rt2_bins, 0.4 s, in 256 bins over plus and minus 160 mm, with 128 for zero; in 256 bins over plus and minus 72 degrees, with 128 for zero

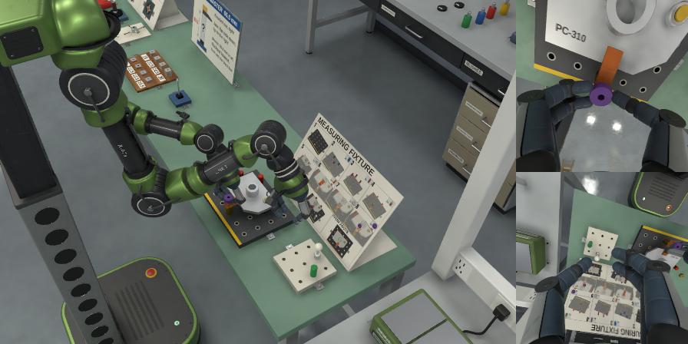R 423 -464 318, 0 0 -100, -36 93 0, 28, tips 0 -23 146, 12 22 146, -12 22 147. L 397 -162 87, 0 0 -100, 28 -96 0, 22, tips 0 20 130, 12 -20 131, -12 -18 131. Base. Camera -77 -1159 1367, 35 60 -72, 86 -50 0

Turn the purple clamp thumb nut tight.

0 128 128 128 128 128 128 198 128 128 128 128 128 128 128 128 128 127 128 128 128 128 52 242 128 122 125 128 132 126 128 129 126 128 128 128
